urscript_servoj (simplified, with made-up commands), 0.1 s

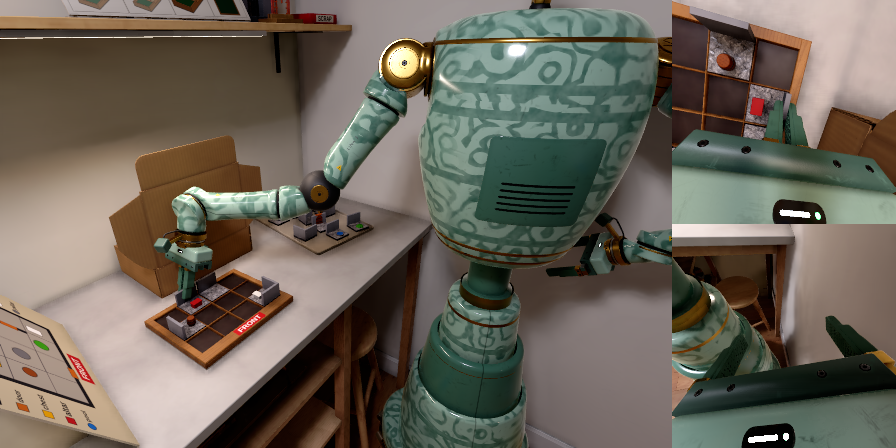R joints -61 31 -4 116 121 -28 51, 112 -198 878, 55 65 -53, 83 -48 26, 110. L joints -16 27 102 59 25 -94 83, -178 718 866, -29 13 -95, 42 91 0, 6. Torso joints 463. Base. Camera -834 234 1411, 88 16 -45, 17 -98 -1
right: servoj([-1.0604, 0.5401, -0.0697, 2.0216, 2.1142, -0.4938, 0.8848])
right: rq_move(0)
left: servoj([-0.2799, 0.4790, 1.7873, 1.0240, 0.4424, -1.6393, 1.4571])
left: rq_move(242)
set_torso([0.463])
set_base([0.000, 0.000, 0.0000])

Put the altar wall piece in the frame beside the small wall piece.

left: servoj([-0.2804, 0.4788, 1.7861, 1.0206, 0.4418, -1.6344, 1.4562])
left: rq_move(217)
